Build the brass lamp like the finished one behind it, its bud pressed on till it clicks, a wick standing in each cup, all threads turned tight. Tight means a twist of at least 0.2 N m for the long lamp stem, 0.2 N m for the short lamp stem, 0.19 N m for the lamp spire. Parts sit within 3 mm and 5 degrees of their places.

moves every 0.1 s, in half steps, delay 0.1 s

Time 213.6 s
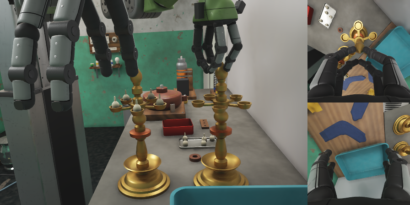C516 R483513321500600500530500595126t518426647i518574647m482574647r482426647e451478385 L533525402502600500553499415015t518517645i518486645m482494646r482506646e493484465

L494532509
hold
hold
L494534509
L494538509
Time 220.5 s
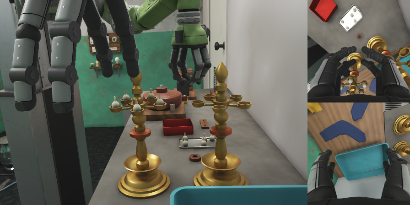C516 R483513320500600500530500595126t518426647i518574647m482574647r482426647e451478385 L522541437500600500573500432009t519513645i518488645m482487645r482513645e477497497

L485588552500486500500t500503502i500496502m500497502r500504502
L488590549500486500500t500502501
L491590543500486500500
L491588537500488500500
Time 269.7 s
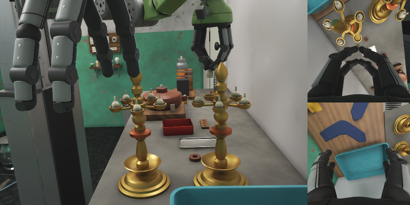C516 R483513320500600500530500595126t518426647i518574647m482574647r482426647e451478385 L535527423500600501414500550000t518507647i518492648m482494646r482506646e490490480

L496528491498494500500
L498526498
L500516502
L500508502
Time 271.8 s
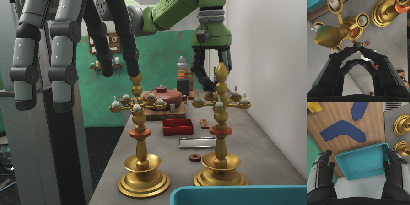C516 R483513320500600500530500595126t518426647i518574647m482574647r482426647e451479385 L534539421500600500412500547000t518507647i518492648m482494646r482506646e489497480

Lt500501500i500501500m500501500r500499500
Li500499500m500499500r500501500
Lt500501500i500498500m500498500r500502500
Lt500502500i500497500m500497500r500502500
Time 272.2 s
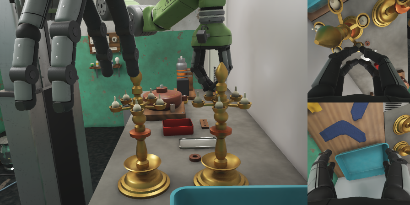C516 R483513320500600500530500595126t518426647i518574647m482574647r482426647e451479385 L534539420500600500412500547002t518509648i518491648m482493647r482507647e489497480

Lt500503500i500497500m500497500r500503500
Lt500507500i500494500m500494500r500506500
Lt500505499i500496499
Lt500503499i500498499
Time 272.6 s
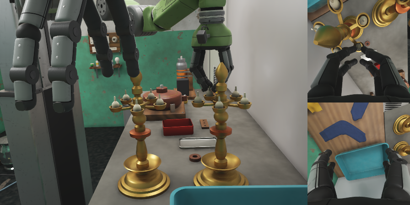C516 R483513320500600500530500595126t518426647i518574647m482574647r482426647e451479385 L534539420500600500412500547011t518513648i518486648m482489647r482511647e489497480

Lt500500499m500498500
hold
hold
L499486504
L499462504
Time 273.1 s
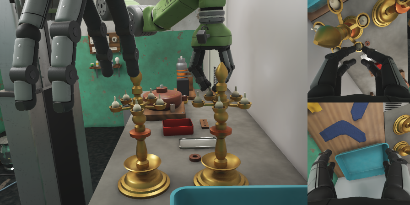C516 R483513320500600500530500595126t518426647i518574647m482574647r482426647e451479385 L534539421500600500412500547013t518515647i518485647m482486647r482514647e489497480

L498444512t500505500i500495500m500494500r500506500
L494436529t500510500i500490500m500490500r500510500
L494442552
L491458574
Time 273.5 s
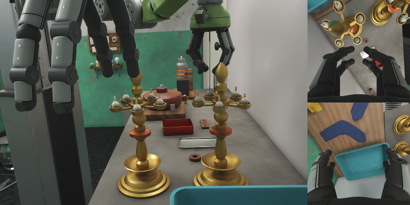C516 R483513320500600500530500595126t518426647i518574647m482574647r482426647e451479385 L534527424500600500412500547025t518521647i518480647m482480647r482520647e489491481

L491480584m500497500
L493498584
Re500502498 L494514580e469498553
L493524576e468510549
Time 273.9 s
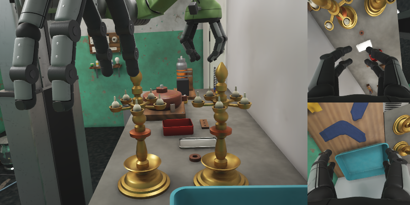C516 R483513321500600500530500595126t518426647i518574647m482574647r482426647e451478385 L533523442500600499412501547033t518524647i518476647m482476647r482524647e483488492

L493526566e472518539
L494520550
L496512530
L497506514
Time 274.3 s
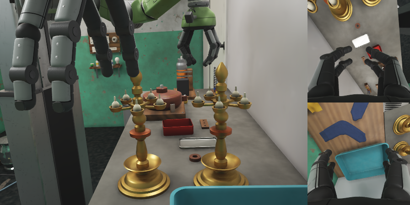C516 R483513320500600500530500595126t518426647i518574647m482574647r482426647e451479385 L532528454500600500412500547033t518524647i518476647m482476647r482524647e477491501

hold
hold
hold
hold
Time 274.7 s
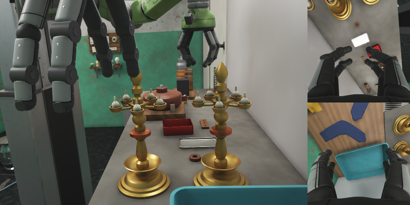C516 R483513320500600500530500595126t518426647i518574647m482574647r482426647e451479385 L532529455500600500412500547033t518524647i518476647m482475647r482524647e477491502

hold
hold
hold
hold
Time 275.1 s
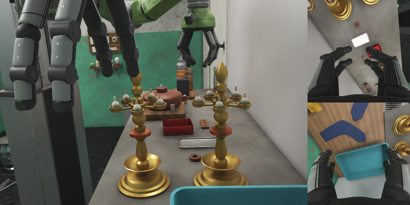C516 R483513320500600500530500595126t518426647i518574647m482574647r482426647e451479385 L532529455500600500412500547033t518524647i518476647m482475647r482524647e477491502

hold
hold
hold
hold
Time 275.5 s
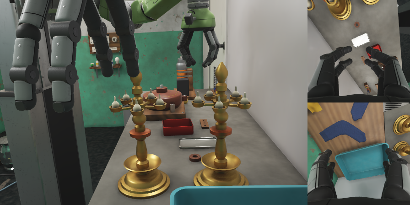C516 R483513320500600500530500595126t518426647i518574647m482574647r482426647e451479385 L532529455500600500412500547033t518524647i518476647m482475647r482524647e477491502

done
